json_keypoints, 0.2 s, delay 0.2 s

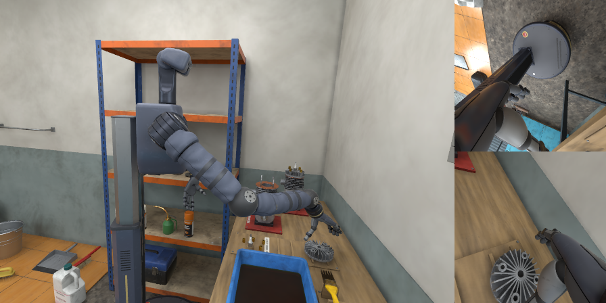R 697 -196 89, 0 0 -100, 97 23 0, 96, tips 15 -30 113, 21 122 113, 4 123 114, -13 124 110, -29 120 90. L 199 150 119, 26 -88 -40, 57 -20 80, 96, tips 15 12 123, 21 -106 124, 4 -106 125, -13 -107 122, -28 -104 102. Base. Camera 116 -969 602, 20 96 -18, 98 -19 5
{"right": {"points": [697.2, -196.7, 208.7, 640.8, -209.8, 88.7, 753.6, -183.0, 88.7], "thumb": [14.9, -29.5, 112.8], "index": [20.9, 122.3, 113.1], "middle": [4.1, 122.9, 114.3], "ring": [-12.6, 124.3, 110.0], "little": [-29.2, 119.9, 89.5]}, "left": {"points": [167.7, 254.9, 167.7, 231.9, 138.1, 165.4, 165.8, 161.2, 72.9], "thumb": [15.1, 12.0, 123.1], "index": [21.1, -105.7, 124.2], "middle": [4.0, -106.2, 125.3], "ring": [-12.5, -106.9, 121.6], "little": [-28.1, -104.4, 102.2]}, "base": [0.0, 0.0, 0.000]}

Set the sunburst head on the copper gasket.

{"right": {"points": [697.3, -196.8, 198.3, 641.2, -210.1, 78.1, 754.1, -183.2, 78.4], "thumb": [14.8, -30.1, 112.4], "index": [20.8, 122.5, 113.0], "middle": [4.1, 123.1, 114.2], "ring": [-12.1, 124.6, 110.2], "little": [-29.1, 119.9, 89.6]}, "left": {"points": [167.5, 254.9, 167.7, 231.6, 138.1, 165.5, 165.6, 161.2, 73.0]}}
